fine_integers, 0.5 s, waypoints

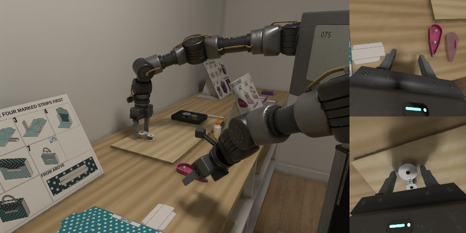R 569 -563 42, 0 -1 -100, -76 -65 0, 64. L 519 -72 77, 26 -60 -75, -92 -40 0, 60. Base. Camera 825 586 491, -32 -90 -30, -94 33 4
56931,-56294,4165,28495,-13138,74,6372,51871,-7172,7688,22004,-14331,8249,5967,0,0,0

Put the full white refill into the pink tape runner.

57010,-56294,3977,28443,-13248,77,2372,51863,-7161,7699,22002,-14330,8253,5967,6,-1,4
